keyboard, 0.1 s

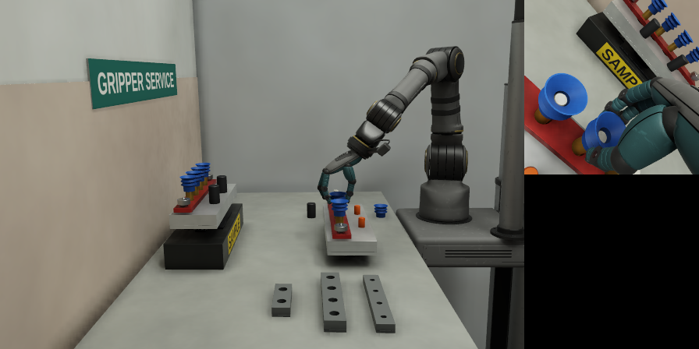R 167 291 1145, 0 100 0, -100 0 9, 27, tips 13 18 104, 21 58 105, 4 57 105. Base. Camera 413, -1 20 98, 100 3 0

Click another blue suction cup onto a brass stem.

> d1 x15
